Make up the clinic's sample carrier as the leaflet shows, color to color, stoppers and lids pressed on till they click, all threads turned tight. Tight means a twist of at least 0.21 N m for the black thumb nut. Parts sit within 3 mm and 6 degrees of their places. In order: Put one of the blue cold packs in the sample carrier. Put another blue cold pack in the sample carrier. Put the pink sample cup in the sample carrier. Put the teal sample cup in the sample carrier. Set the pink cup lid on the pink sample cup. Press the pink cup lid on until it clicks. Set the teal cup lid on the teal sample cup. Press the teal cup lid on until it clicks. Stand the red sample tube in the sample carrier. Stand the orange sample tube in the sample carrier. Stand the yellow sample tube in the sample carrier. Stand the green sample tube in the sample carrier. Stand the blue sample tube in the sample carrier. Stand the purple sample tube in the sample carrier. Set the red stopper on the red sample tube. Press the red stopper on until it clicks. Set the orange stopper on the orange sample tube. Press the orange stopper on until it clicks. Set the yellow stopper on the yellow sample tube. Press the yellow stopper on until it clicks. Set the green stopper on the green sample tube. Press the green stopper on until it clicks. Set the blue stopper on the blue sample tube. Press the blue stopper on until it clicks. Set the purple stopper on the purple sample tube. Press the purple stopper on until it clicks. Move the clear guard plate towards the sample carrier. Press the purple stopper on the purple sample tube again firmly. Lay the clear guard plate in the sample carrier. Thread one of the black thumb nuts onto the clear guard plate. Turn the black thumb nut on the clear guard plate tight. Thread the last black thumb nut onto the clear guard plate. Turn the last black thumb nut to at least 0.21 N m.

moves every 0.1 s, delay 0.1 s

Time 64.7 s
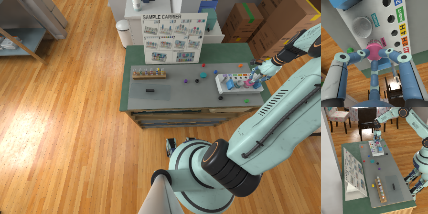C569 R644641348500600500579500562015t500483645i513508645m487508645e593534294

R500501500t500497502i504502502m496502502
R500504500
R500507500
R500509500t500498500i503502501
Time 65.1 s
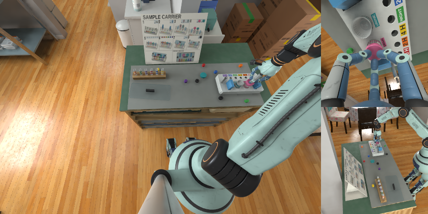C569 R644642348500600500579500562018t500482646i515508646m485508646e593534294

R500511500
R500511500m498501501
Rt500498501i503502501
Ri503502502m497502502
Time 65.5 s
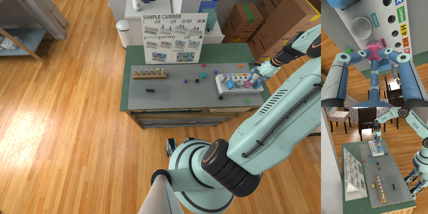C569 R645642348501600500579499562018t500482645i515509645m485509645e594535295

Rt500500501i499499500m502499500
R500509500t500502500i496498499m504498499
R500505500t500497501i501500500m499500500
R500500500t500489501i510505501m491505501
R500493501t500483502i516509502m484509502
R497485501t500483501i516510501m484509501
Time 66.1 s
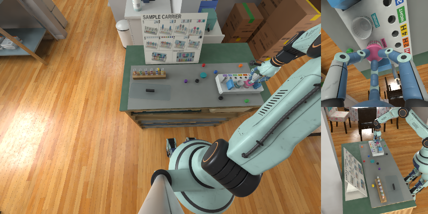C569 R644641348500600500579500562034t500474646i521512646m479512646e593534294

R484476506t500491500m490506500
R469472513i504503500
R458480518m499501500
R453491521
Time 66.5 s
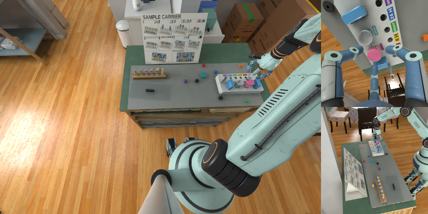C569 R632631353501600500579499562054t500465646i530518646m470518646e585528293

R450497521
R449499521
R449501521
R449504521
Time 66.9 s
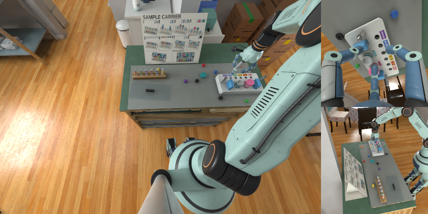C569 R610631362501600500579500562054t500465646i530518646m470518646e575526295

R450507521
R451511521
R453518520
R457525518
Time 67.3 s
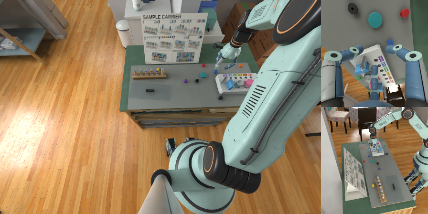C569 R588636371501600499579500562054t500465646i530518646m470518646e567529300

R470532513501500501500
R483537507
R494532502
R499524500
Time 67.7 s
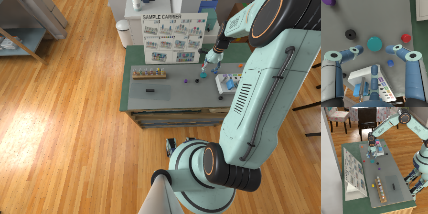C569 R579650375500600500579500562054t500465646i530518646m470518646e564536307

R500513499
hold
hold
hold
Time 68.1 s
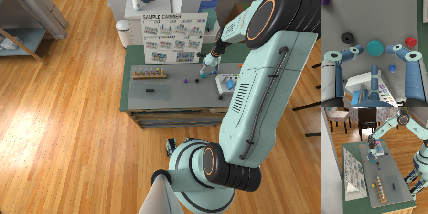C569 R579654375500600500579500562054t500465646i530518646m470518646e564537309

hold
R500507501
R500514501
R500517501
R500516500
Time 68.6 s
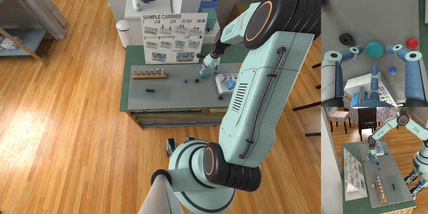C569 R579658375500600500579500562054t500465646i530518646m470518646e565540311

R500512500
R500508500
hold
R500501500
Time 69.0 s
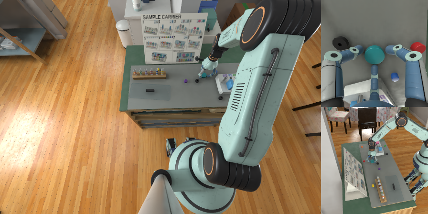C569 R579662375500600500579500562054t500465646i530518646m470518646e565542312

Rt500505500i495497500m505497500
Rt500512500i490494500m510494500
Ri490494500m510494500
Rt500501499i498498499m502498499
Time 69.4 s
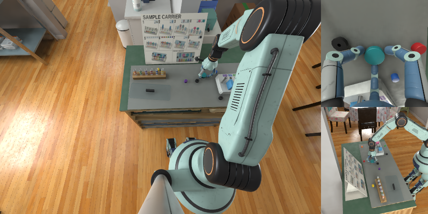C569 R579662375500600500579500562043t500471647i526515647m474515647e565542312

Rt500503498i494496497m506497497
Rt500506497i491494495m509495495
Ri491495497
Ri492496497m508496497
